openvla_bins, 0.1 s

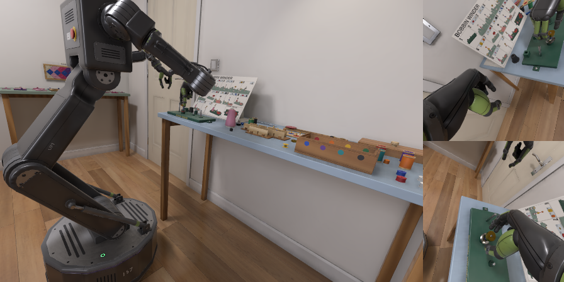R -165 -220 1145, -9 96 28, -30 -29 91, 37, tips 15 20 124, 24 72 126, 6 72 125, -10 40 66, -21 39 59. L -321 -380 1353, -9 95 29, -99 -5 -14, 13, tips 15 -27 124, 15 -67 125, 6 -44 74, -10 -41 66, -21 -40 60. Base. Camera 1005, 9 -95 -28

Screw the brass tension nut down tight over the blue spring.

128 128 128 129 121 127 88 128 128 128 128 128 127 128 128 128 128 128 128 128 128 128 128 128 128 128 128 128 33 128 128 128 128 128 128 128 128 128 128 128 128 128 128 128 128 128 128
